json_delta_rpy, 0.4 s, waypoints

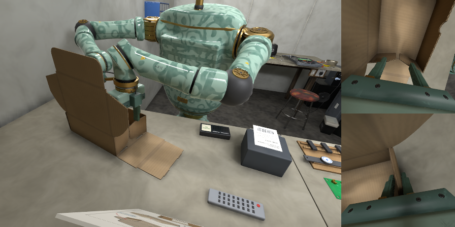R 539 -211 38, 44 -3 -90, 4 -100 6, 20. L 508 2 86, 0 -1 -100, -100 -4 0, 62. Base. Camera 819 359 414, -72 -46 -53, -57 82 6

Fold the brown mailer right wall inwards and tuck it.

{"right": {"position": {"x": 1.3, "y": -2.3, "z": -4.3}, "rotation": {"roll": -1.0, "pitch": 0.8, "yaw": -0.4}, "grip": 0.14}, "left": {"position": {"x": 0.9, "y": 1.2, "z": -10.5}, "rotation": {"roll": 0.6, "pitch": 0.2, "yaw": 0.9}, "grip": 0.57}, "base": {"forward": 0.1, "left": 0.1, "turn_left": 0.0}}
